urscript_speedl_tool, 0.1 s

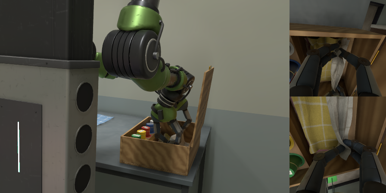R 97 328 875, 18 98 -7, 93 -20 -32, 0, tips 0 10 139, 12 21 145, -12 21 145. L 164 328 1054, 18 98 -7, 93 -20 -32, 0, tips 0 7 141, 12 -6 144, -12 -5 145. Base. Camera 1200, 1 18 98, 100 -5 0

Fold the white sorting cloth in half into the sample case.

speedl(in_tool([0.000, -0.054, 0.030, 0.31, 0.00, 0.00]), a=5) # right
rq_move(255) # right
set_thumb([0.000, 0.000, 0.000]) # right
set_index([0.000, 0.000, 0.000]) # right
set_middle([0.000, 0.000, 0.000]) # right
speedl(in_tool([0.003, -0.057, 0.029, 0.33, 0.01, 0.00]), a=5) # left
rq_move(255) # left
set_thumb([0.000, 0.000, 0.000]) # left
set_index([0.000, 0.000, 0.000]) # left
set_middle([0.000, 0.000, 0.000]) # left
set_base([0.000, 0.000, 0.00])
